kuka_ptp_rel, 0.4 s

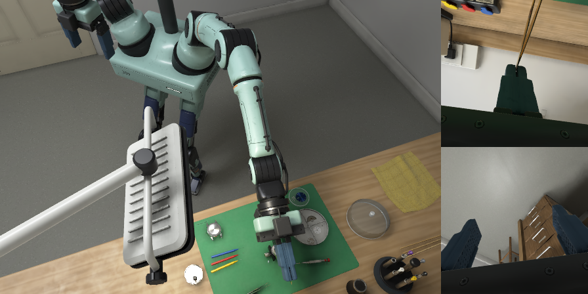R joints -46 19 2 79 -18 93 48, 295 34 270, 0 0 -100, 0 100 0, 94. L joints 33 40 -9 62 -10 -9 3, 559 672 104, 75 57 -33, -60 80 0, 1. Torso joints 321. Camera 782 622 828, -51 -24 -82, -43 90 0

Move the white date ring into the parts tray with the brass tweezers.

L: PTP_REL {A1 -4.37, A2 2.10, A3 -7.80, A4 -4.46, A5 5.18, A6 6.05, A7 1.18}
L: GRIP(4.6)
